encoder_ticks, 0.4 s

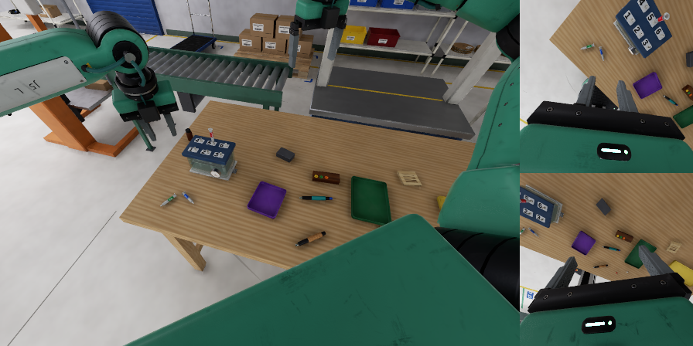R joints 125 53 -111 87 -70 99 -148, 607 -381 433, 0 0 -100, 0 -100 0, 110. L joints 100 23 -88 98 -88 93 -105, 588 38 330, 14 1 -99, 0 -100 -1, 38. Torso joints 698. Camera 126 -30 663, 58 -24 -78, -38 -92 0
3472,2651,790,3042,1252,3174,366,110,3186,2312,1049,3158,1048,3106,849,38,698

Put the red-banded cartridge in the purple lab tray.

3472,2651,790,3042,1252,3174,367,110,3158,2235,974,3175,807,2999,964,38,698
